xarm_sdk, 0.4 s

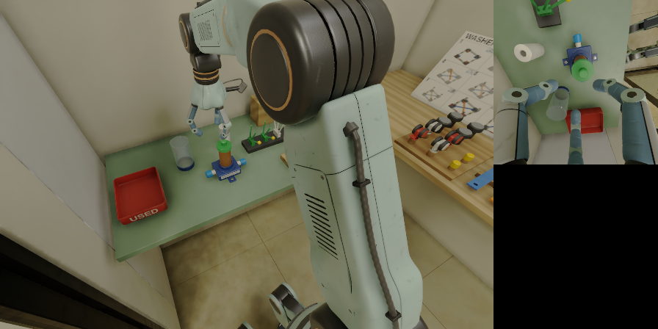R 499 -112 174, 0 1 -100, -60 80 0, 62, tips 0 -39 147, 33 19 147, -34 19 147. Camera 42 158 583, 51 -45 -73, -66 -75 0
arm.set_servo_cartesian([498.6, -111.7, 174.2, 179.8, 0.4, -143.2])
arm.set_gripper_position(370)
arm.move_thumb(0.0, -39.3, 146.9)
arm.move_index(33.5, 19.2, 146.8)
arm.move_middle(-33.7, 19.3, 147.0)

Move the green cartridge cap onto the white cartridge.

arm.set_servo_cartesian([476.3, -129.4, 135.4, 179.7, -0.2, -148.8])
arm.set_gripper_position(354)
arm.move_thumb(0.0, -36.3, 146.9)
arm.move_index(31.0, 17.6, 146.8)
arm.move_middle(-31.4, 17.8, 147.0)
